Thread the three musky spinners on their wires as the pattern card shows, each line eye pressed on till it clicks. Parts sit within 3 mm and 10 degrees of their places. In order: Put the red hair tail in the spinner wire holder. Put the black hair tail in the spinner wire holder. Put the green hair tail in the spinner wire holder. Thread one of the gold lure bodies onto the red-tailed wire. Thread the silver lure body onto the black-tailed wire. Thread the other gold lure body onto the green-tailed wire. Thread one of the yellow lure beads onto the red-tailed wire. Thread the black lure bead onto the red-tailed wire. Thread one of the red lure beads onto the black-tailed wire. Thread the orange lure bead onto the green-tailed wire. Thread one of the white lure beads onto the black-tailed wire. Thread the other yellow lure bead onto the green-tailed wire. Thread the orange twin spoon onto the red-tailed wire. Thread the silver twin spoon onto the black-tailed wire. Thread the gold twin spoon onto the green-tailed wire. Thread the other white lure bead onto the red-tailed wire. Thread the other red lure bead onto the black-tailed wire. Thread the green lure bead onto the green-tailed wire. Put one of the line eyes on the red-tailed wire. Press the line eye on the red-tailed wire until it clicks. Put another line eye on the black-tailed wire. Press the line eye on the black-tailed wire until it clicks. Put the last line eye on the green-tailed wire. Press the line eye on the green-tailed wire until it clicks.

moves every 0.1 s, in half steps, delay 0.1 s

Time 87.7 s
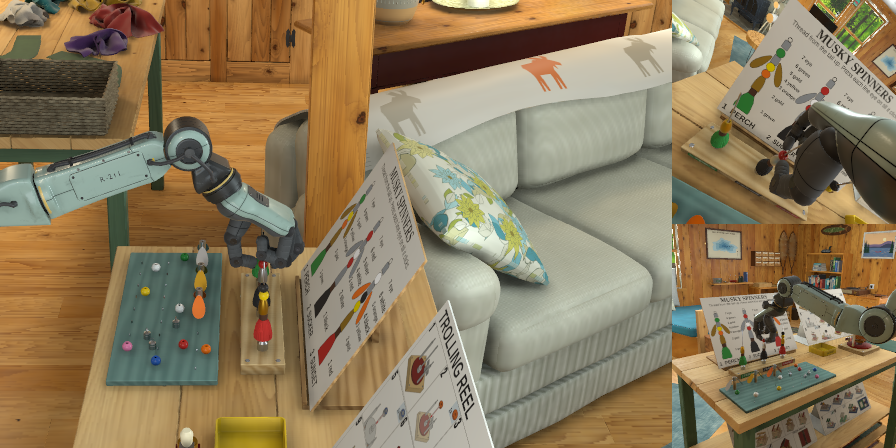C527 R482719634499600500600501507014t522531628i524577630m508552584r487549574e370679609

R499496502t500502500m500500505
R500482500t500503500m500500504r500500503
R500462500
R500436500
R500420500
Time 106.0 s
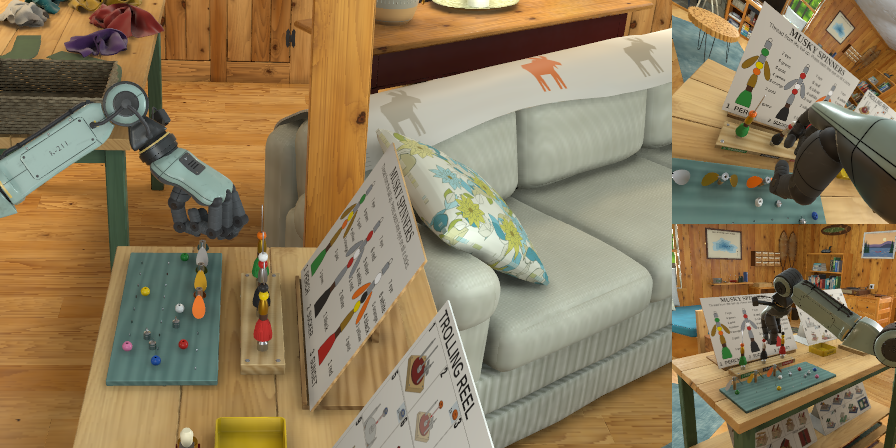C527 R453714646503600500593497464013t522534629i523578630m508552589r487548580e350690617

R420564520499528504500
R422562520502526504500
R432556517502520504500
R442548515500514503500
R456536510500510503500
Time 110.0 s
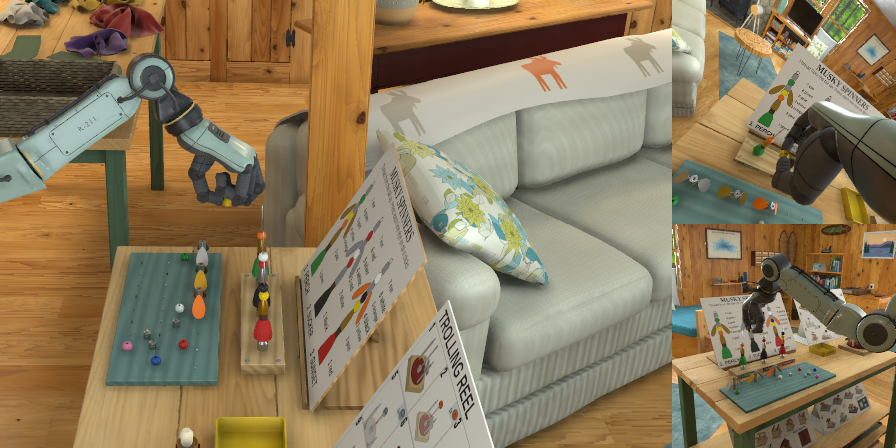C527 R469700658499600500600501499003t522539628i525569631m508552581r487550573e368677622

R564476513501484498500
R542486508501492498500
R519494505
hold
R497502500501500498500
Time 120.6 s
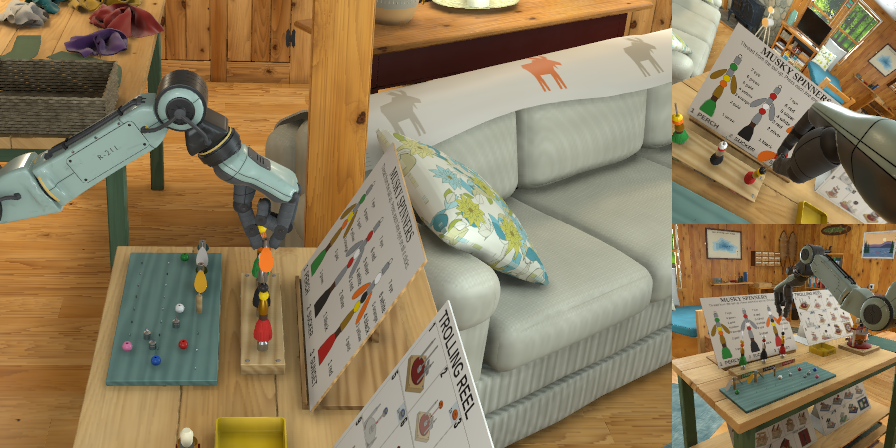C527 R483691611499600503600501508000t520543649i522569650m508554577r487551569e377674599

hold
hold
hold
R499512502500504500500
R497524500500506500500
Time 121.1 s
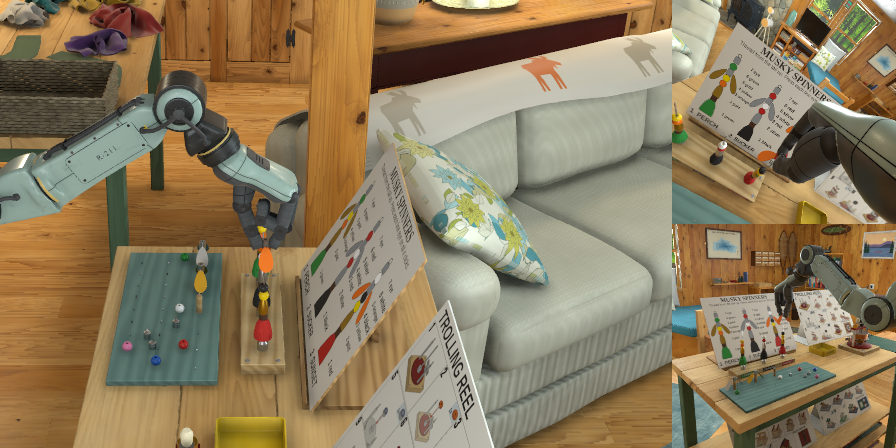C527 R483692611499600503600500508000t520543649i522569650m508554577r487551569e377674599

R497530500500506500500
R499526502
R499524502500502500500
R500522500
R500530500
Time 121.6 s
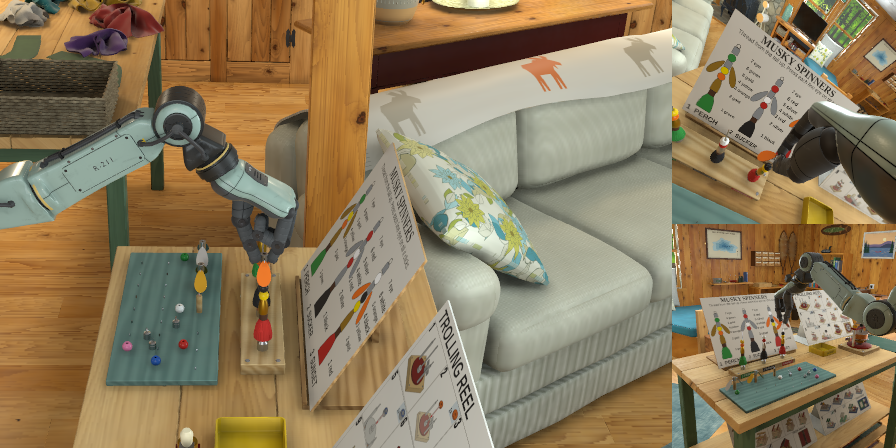C527 R482699611499600503600501503000t520543649i522569650m508554577r487551569e374677599

R500536500t501506498i501495498r500501499
R500536500t500502499i500498499r500501500
R500530500t500499500i500501500r500499500
R499516502r500499501
Rt500499500i500501500
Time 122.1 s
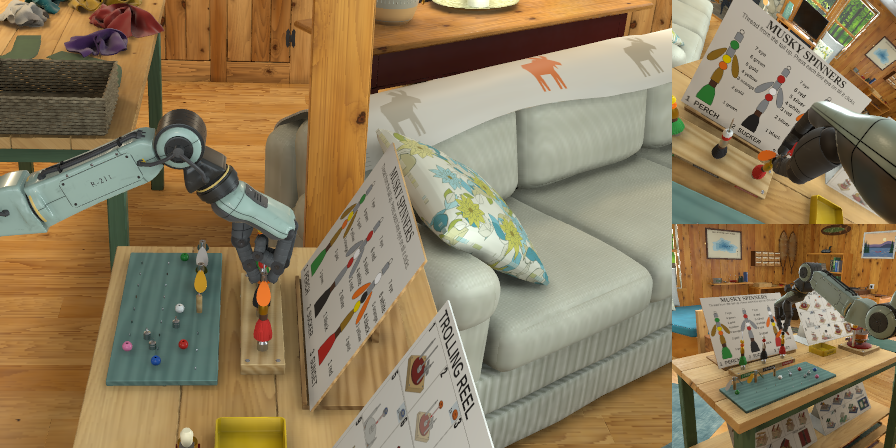C527 R482708611499600503600501503001t519542649i521571650m508554577r487551569e371679599

Rt500499500i500501500
Rt500497500i499503500
Rt500493500i499506500m500500502r500499503
Ri499506500m500497505r500499506
Rm500499508r500499507
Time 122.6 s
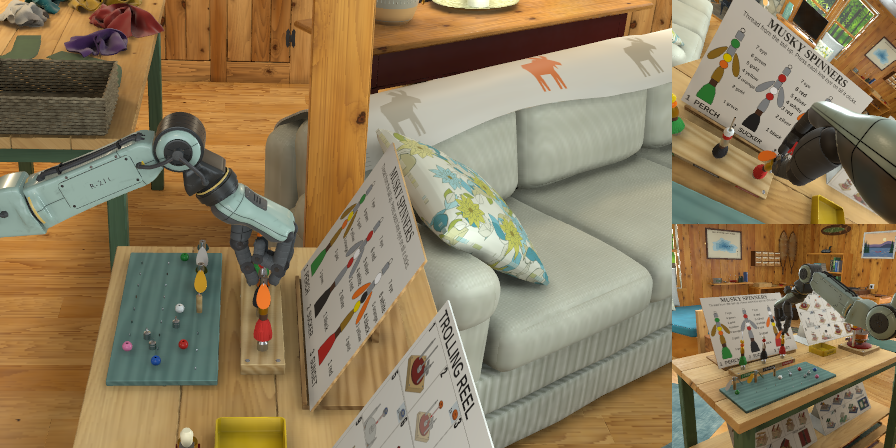C527 R482708611499600503600500503008t519537649i521575650m508553578r487550571e371679599

Rm500500505r500499506
R500498500m500500503r500499504
R500482500m500500503r500500503
R500462500r500500502
R497452503m500500503
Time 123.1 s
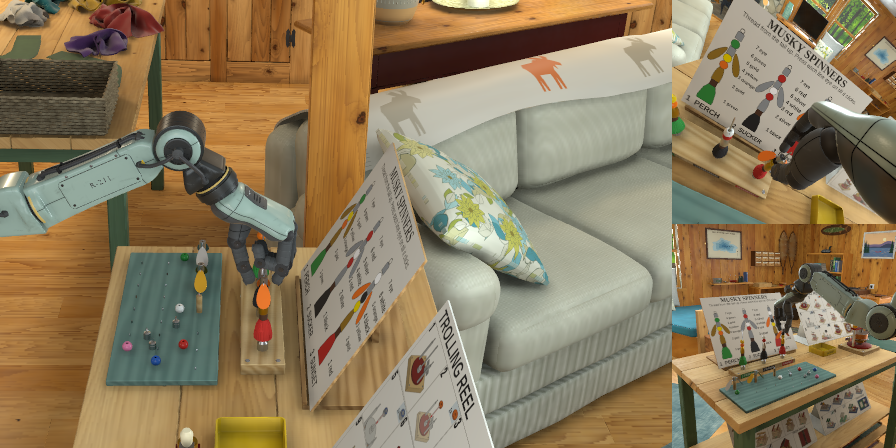C527 R482706611499600503600501503011t519535649i520578650m508552585r487548578e372678599

R491454511m500500503
R478468536
R464486564m500501502
R453504583
R448514589
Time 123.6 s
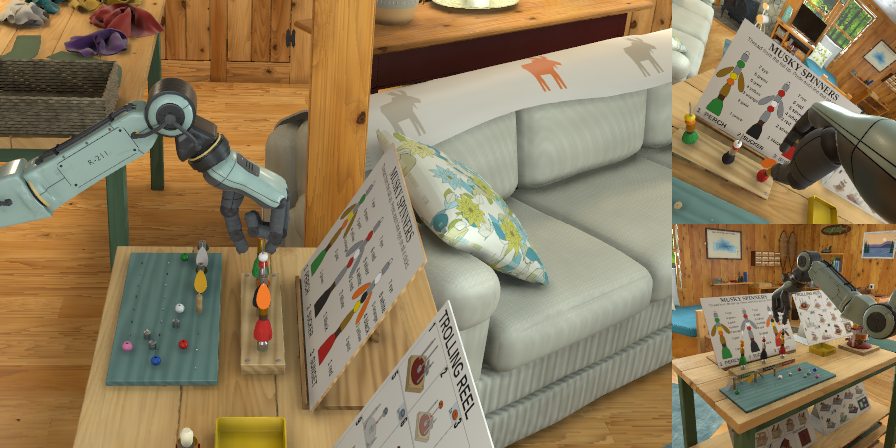C527 R476697621500600503600500503012t519534649i520578650m508552589r487548580e370680605

R447522591
R450528591502498501500
R457536591
R461540592500498500500
R464540595500496500500
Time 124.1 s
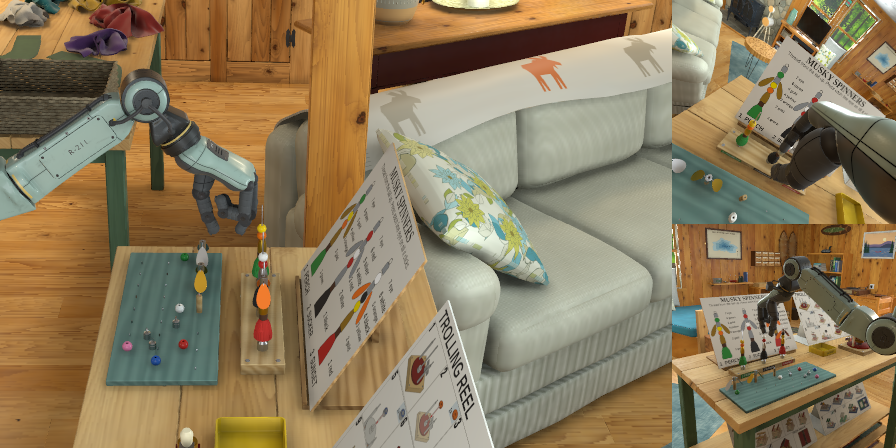C527 R463704646500600503600500504012t519534649i520578650m508552589r487548580e359685615

R466542596
R469542593
R468542590500498500500
R472536583
R476530571501498498500
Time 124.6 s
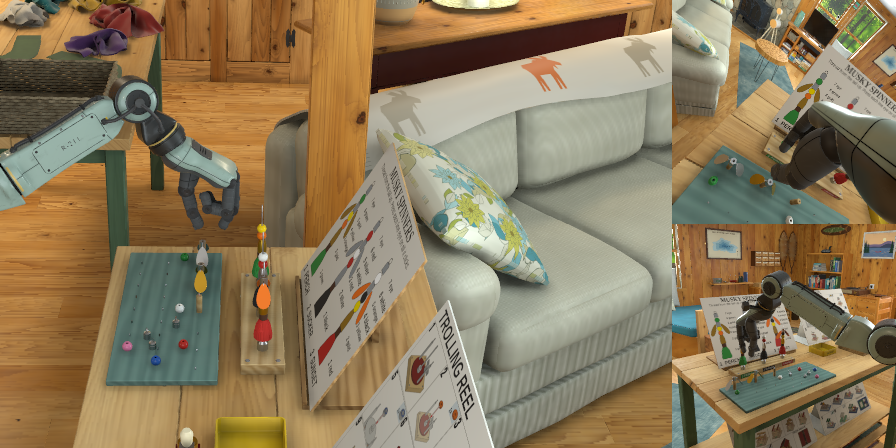C527 R454716672499600502600501506012t519534649i520578650m508552589r487548580e354686624

R482522555
R487516538
R493508518
hold
hold
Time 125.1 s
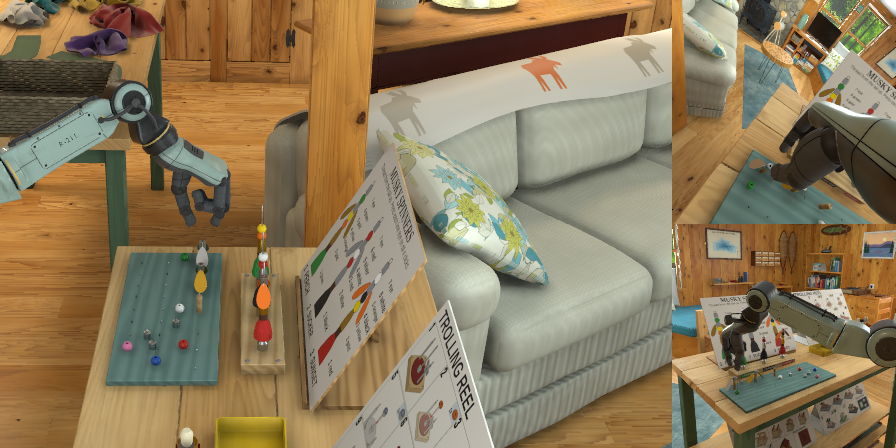C527 R451721683500600503600500507012t519534649i520578650m508552589r487548580e352685627

R500500500
hold
hold
hold
R501518498
R501538498502498501500
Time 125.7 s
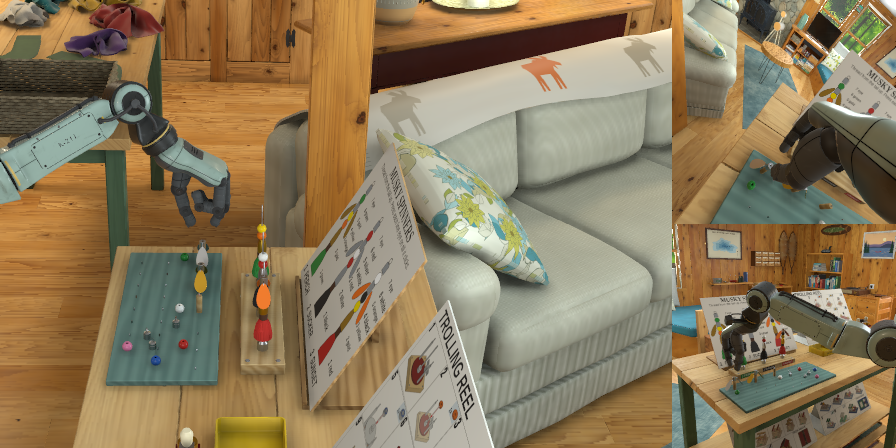C527 R451721683500600503600500507012t519534649i520578650m508552589r487548580e352685627

R498546499
R500538500500500500500
R500528500
R500516500t500503500i500497500
R500508500t500506500i500494500
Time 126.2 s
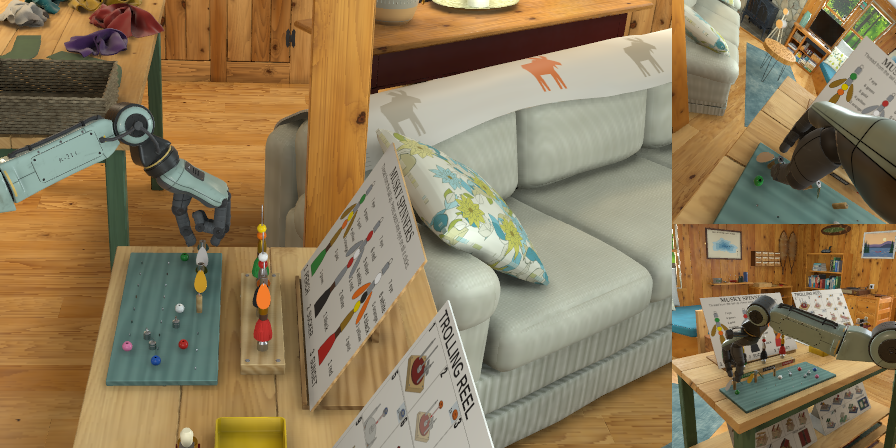C527 R451731683499600503600501508011t519535649i520578650m508552589r487548580e351686626

R500504500t500506500i501494500
R500504500t500506500i501494500
Rt500506500i501494500
Rt500506500i501494500
Rt500500499i501494500
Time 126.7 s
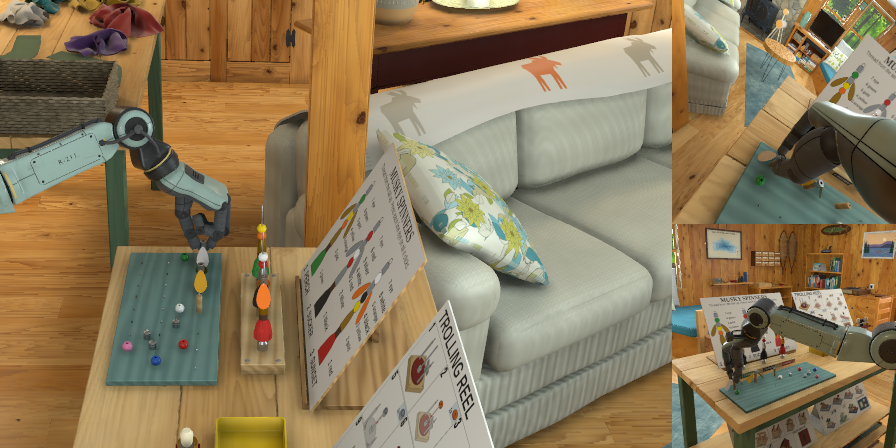C527 R451732683499600503600500508000t519542650i522570651m508553589r487548580e351686626

Rt500505498i500496498
Rt501509497i501492497m500500496r500500497
R500498500t501511497i501494497r500500496
R498488499i501493498
R498474499t501509498m500500496r500500496
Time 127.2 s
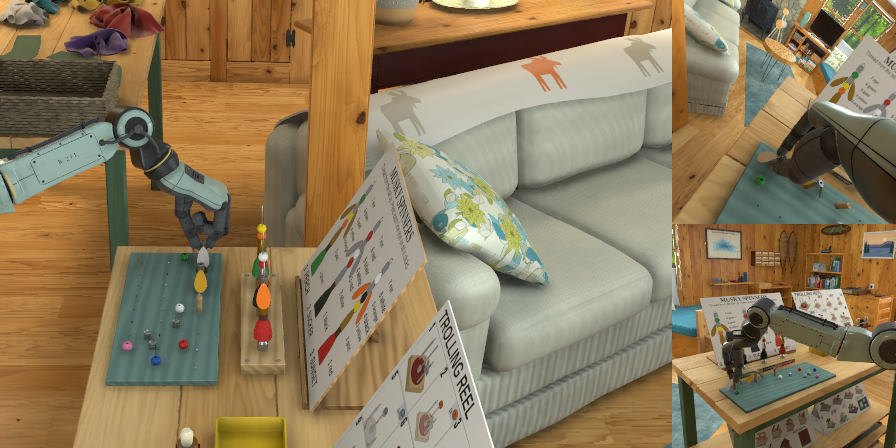C527 R451731683499600503600500507000t519543649i522569650m508553586r487548576e351686626

R503458497
R505448491m500500496r500500497
R513440472m500500496r500501497
R522440451
R530440434i501491497m500500496r500501497
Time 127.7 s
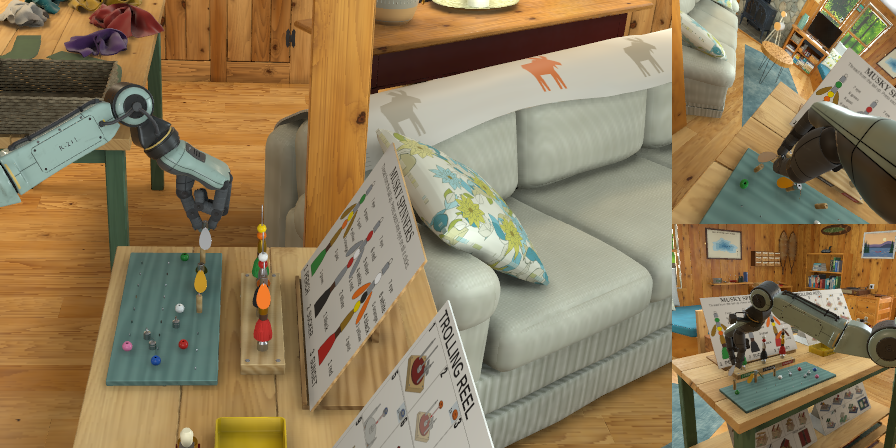C527 R453719678500600503600500507000t519544649i521569651m508553580r487549572e353686625

R532444426
R533446424t502507498m500501498r499501498
R534446422
R534446422
R536450424
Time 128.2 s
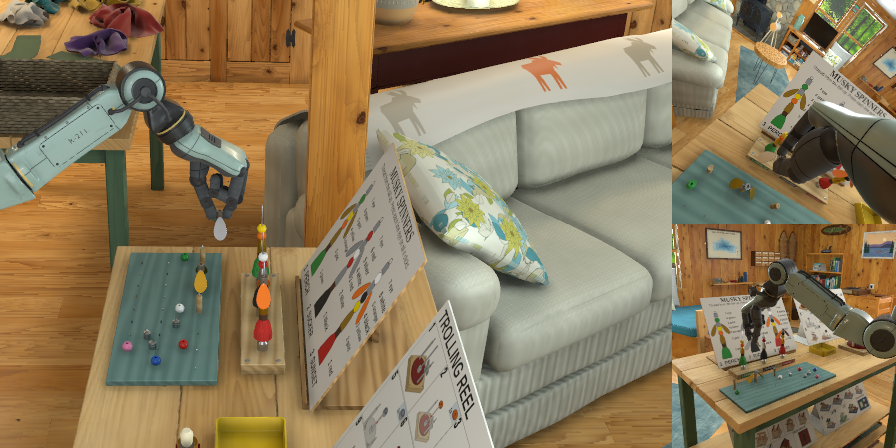C527 R462702656500600504600500508000t519543649i522568650m508554577r486550569e361683618

R542452426
R548456428
R556466437
R559478450
R549490468
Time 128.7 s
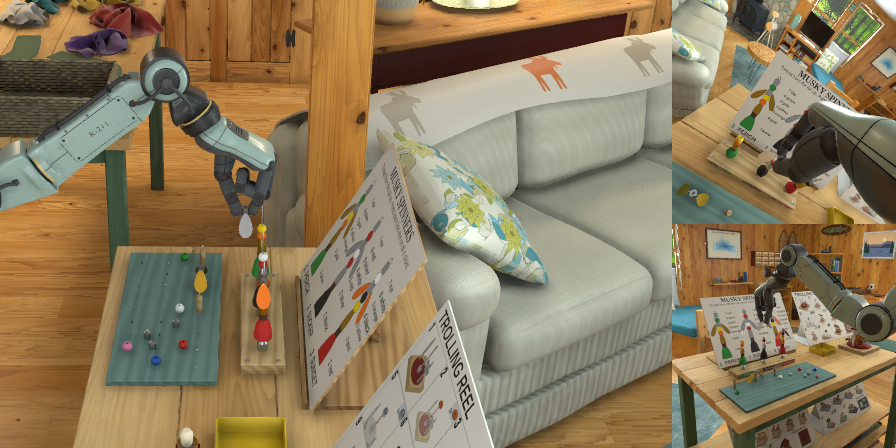C527 R476692638499600503600501508000t519543649i522568650m508554577r486550569e373675611

R535496485
R518498494
hold
hold
R499500502
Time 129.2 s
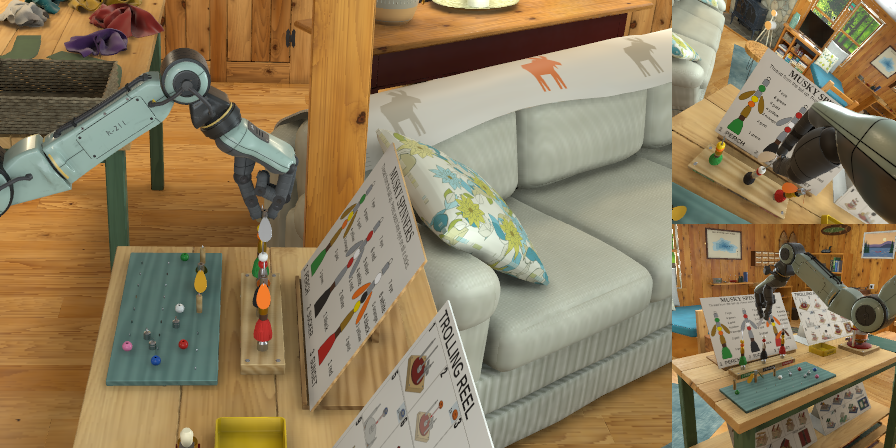C527 R481691635499600503600501508000t519543649i522568650m508554577r486550569e377673610

hold
hold
hold
R499512502
R500526503500502500500
R500532503500504500500
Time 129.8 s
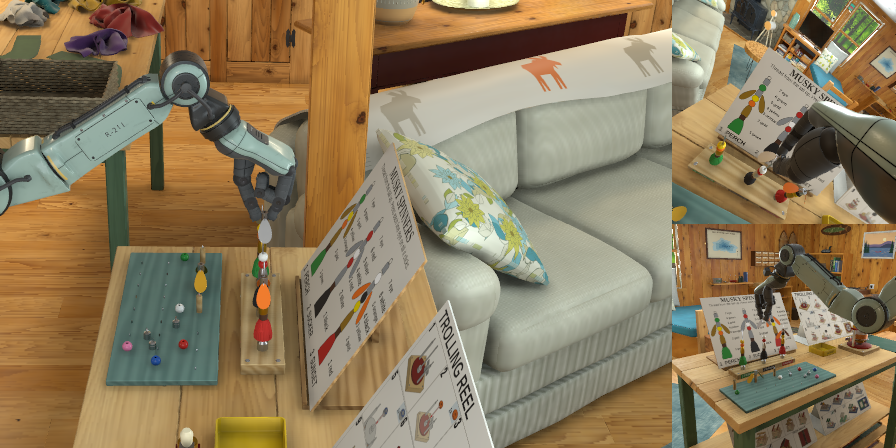C527 R481694636499600503600501507000t519543649i522568650m508554577r486550569e376674610

R500528503500504500500
R500524503
R500522500
R498530499
R500538500t501507498i501495498r500501500
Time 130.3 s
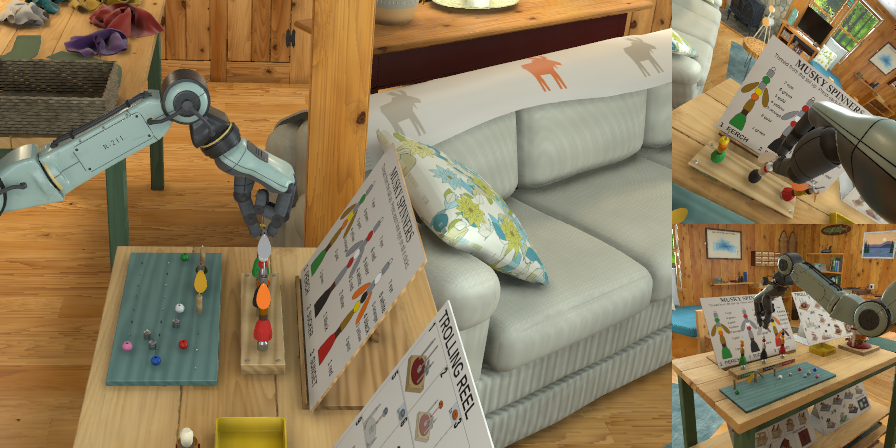C527 R481700636499600503600501505000t519542649i522568650m508554577r486550569e374675611

R500538500t500502499i500498499r500501500
R500530500t500499500i500501500r500499500
R500516500r500499500
Rt500499500i500501500
Ri500501500
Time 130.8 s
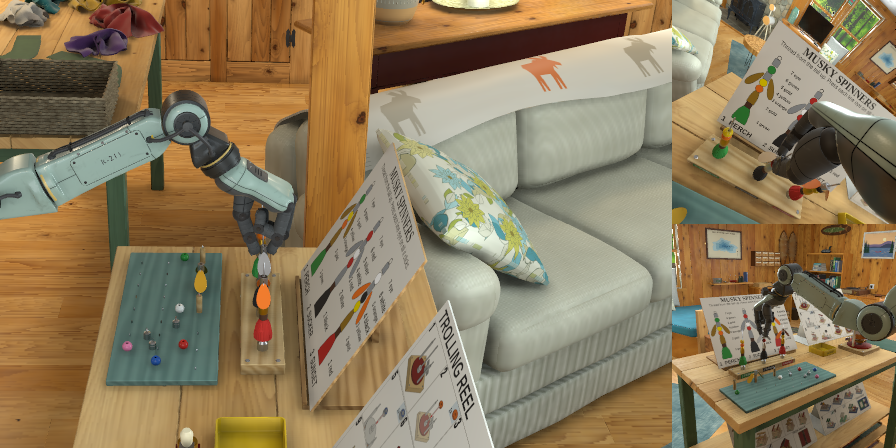C527 R481708636499600503600501505002t519541649i522570650m508554577r486550569e372677610

Rt500497500i499503500
Rt500494500i499507500m500500502r500499503
Rt500494500i499508500m500501505r500499506
Rm500499508r501498507
Rm500499504r501499507
R500496500m499500503
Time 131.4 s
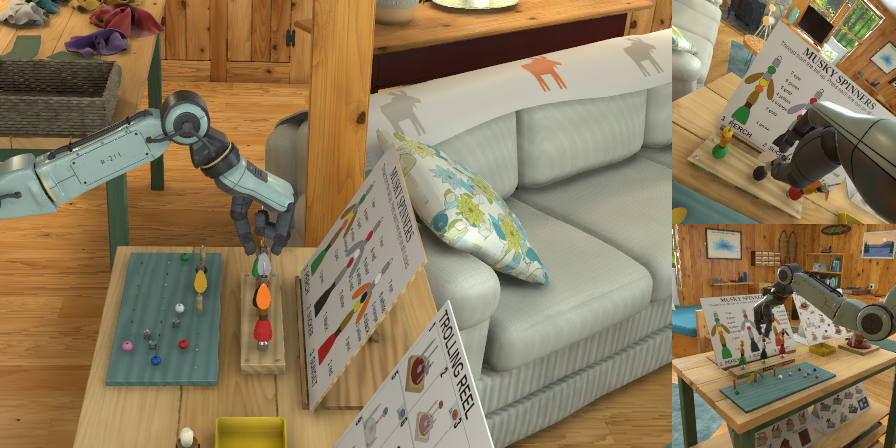C527 R481708636499600503600501505012t519534649i521578650m509553583r486548575e371677610

R500482500m499499505r500500503
R500464500
R497452503i500499500m500499504r500500501
R492452509
R475478524
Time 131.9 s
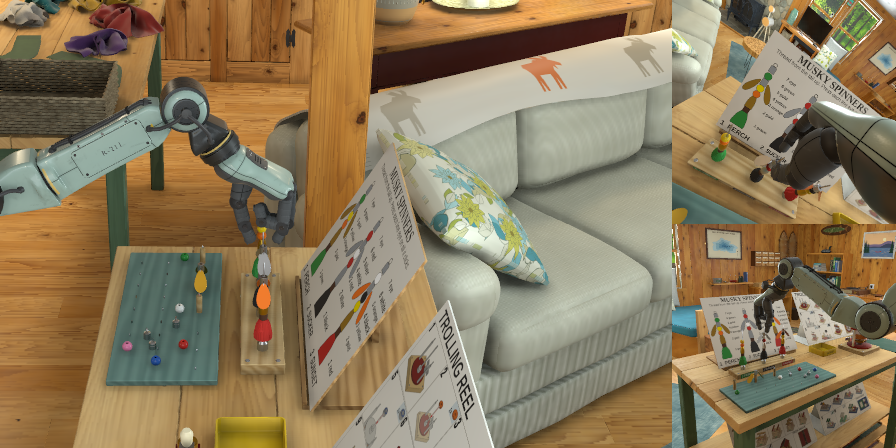C527 R480700637500600503600500505012t519534649i521578650m508552589r487548579e373676611

R457510540
R442536553500498500500
R432548558
R431556560500498500500
R435558558
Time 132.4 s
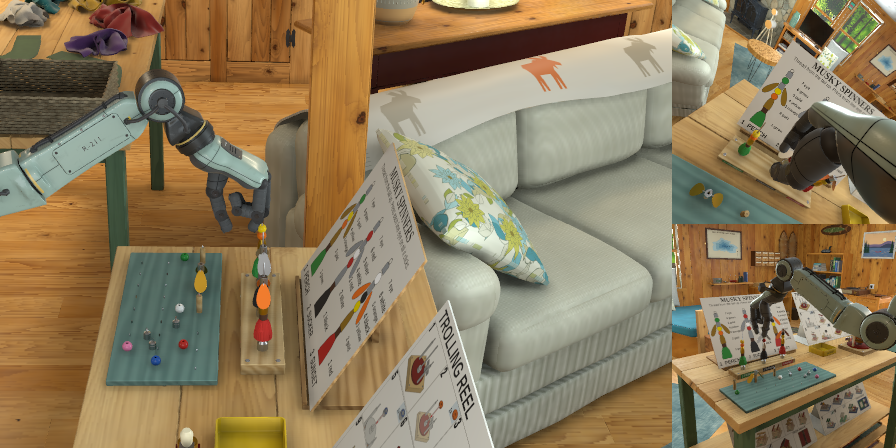C527 R466706649500600503600500506012t519534649i521578650m508552589r487548579e360684615

R443558549499498502500
R453552542
R465542531500498500500
R475530521
R487516510
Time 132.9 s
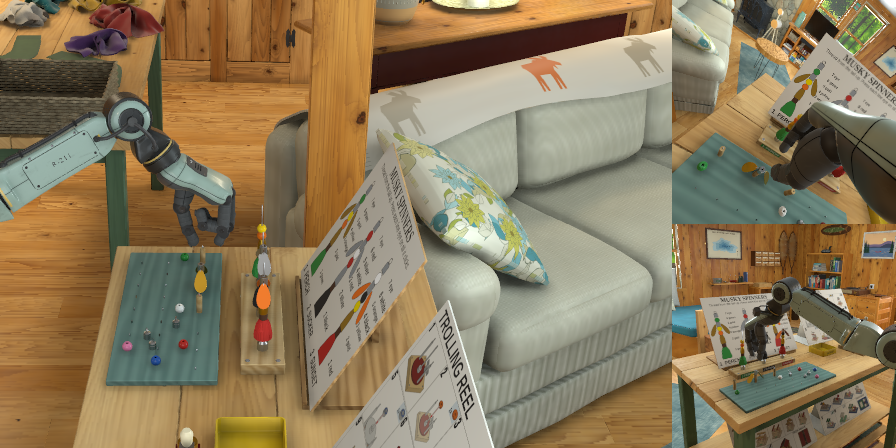C527 R453720661500600502600500508012t519534649i521578650m508552589r487548579e350690616

hold
hold
hold
hold
R500518500
R499536502502502501500
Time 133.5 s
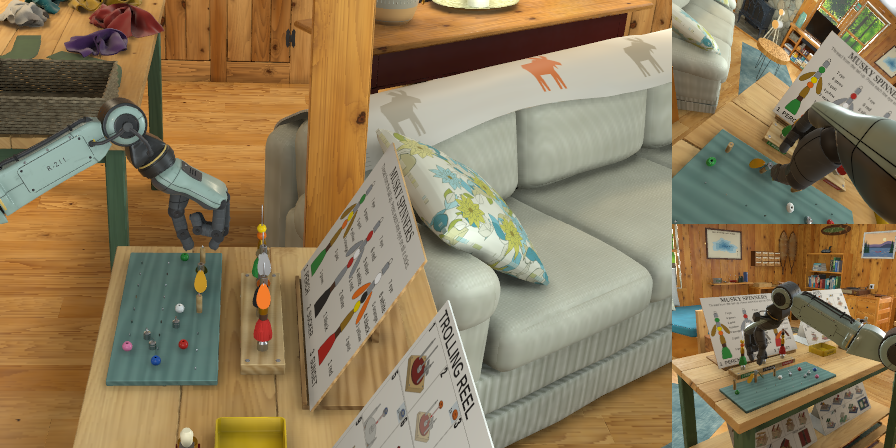C527 R452721661500600503600500508012t519534649i521578650m508552589r487548579e349690616

R497542500
R500538500500500500500
R500528500
R500516500t500504500i500497500
R500508500t500507500i500494500
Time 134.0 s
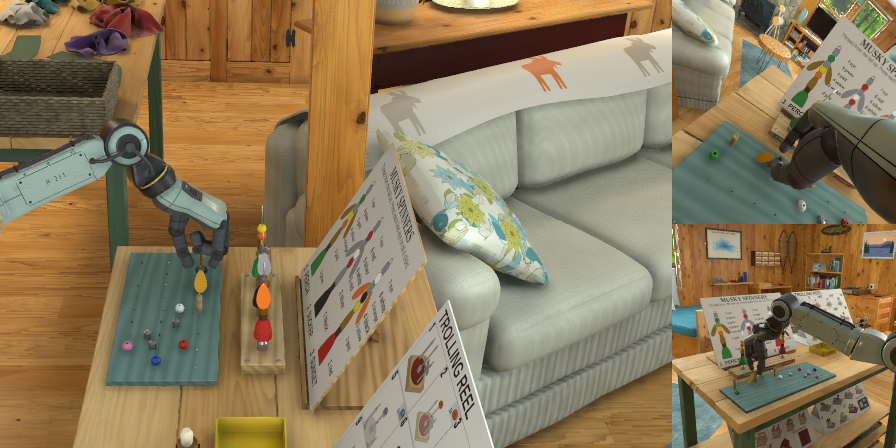C527 R452731662499600503600501507012t519534649i521578650m508552589r487548579e347691616

R500506500
Rt501507500i501494500
Rt501506500i501494500
Rt500506500i501494500
Rt500503499i500498499
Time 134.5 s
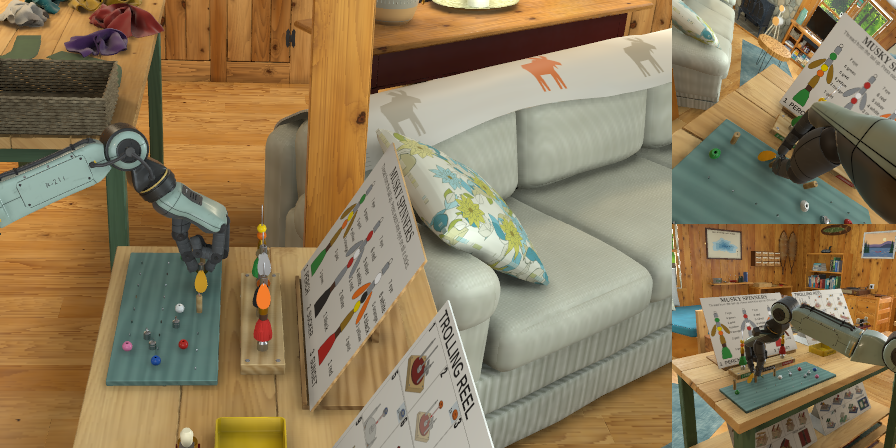C527 R452732662499600503600500507000t519542650i522570651m508552589r487548579e347691615

Rt501507498i501494498m500500499r500500499
Rt501509497i501492497m500500496r500500496
R500498500
R500486500t501509497i501491497m500500496r500500496
R500470500m500500496r500500497
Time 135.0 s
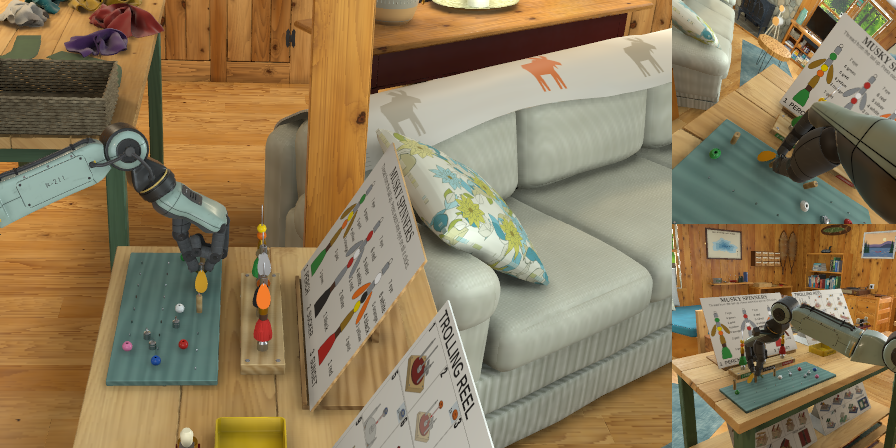C527 R452732662499600503600500507000t519543649i521569650m508552586r487548576e347691615

R504448498m500500496r500500497
R513430497m500500496r500500497
R532416495i501492498m500500496r500501497
R552412493
R563408492m500501497r500501498
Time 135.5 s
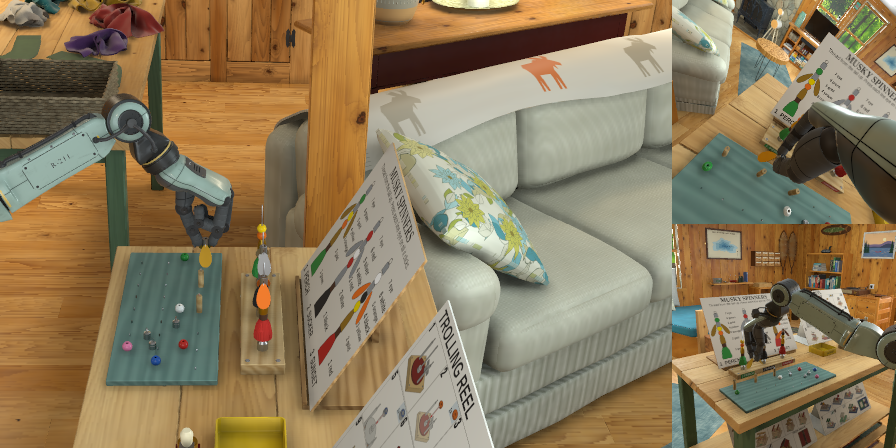C527 R457714661500600503600500507000t519543649i521569651m508552579r487549571e357686618

R563412492
R565420496r499501498
R566434502
R555456506
R542476506
